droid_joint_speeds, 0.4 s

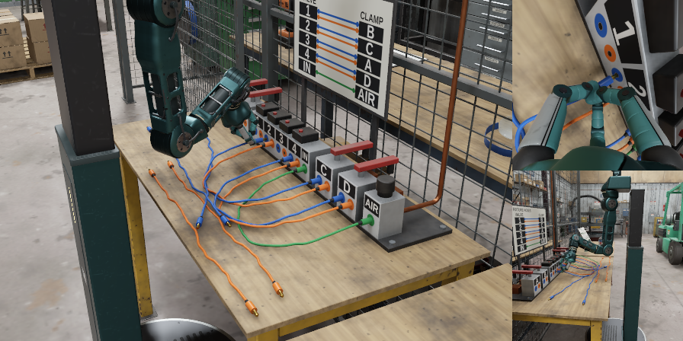R joints -25 -3 120 31 -97 76, 399 189 880, 51 9 -85, 56 -79 25, 4, tips 0 -7 151, -10 -6 133, -11 6 151. Torso joints 717. Base. Camera -299 -1374 1605, 37 82 -44, 91 -42 -2

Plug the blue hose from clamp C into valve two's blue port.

[0.06, 0.12, -0.12, 0.02, -0.03, -0.05, 0.97, 0.000, 0.000, 0.000, 0.000, 0.000, 0.000, 0.000, 0.000, 0.000, 0.000, -0.001, 0.000, 0.002]
